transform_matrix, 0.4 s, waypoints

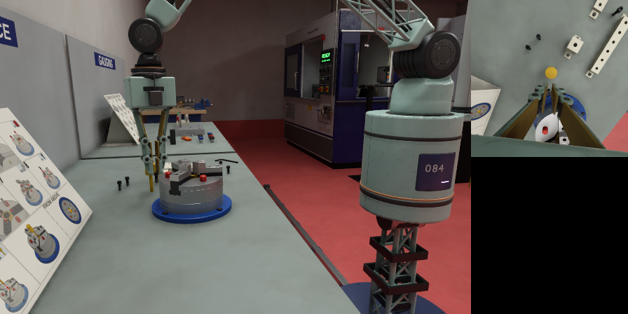R 88 -849 91, 0 -1 -100, -34 94 -1, 11. Camera 977 -755 307, -96 15 -22, 15 99 -1
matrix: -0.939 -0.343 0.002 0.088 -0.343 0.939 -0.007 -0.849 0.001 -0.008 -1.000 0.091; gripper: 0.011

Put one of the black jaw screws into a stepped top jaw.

matrix: -0.941 -0.338 -0.002 0.112 -0.338 0.941 0.005 -0.818 0.000 0.005 -1.000 0.168; gripper: 0.000
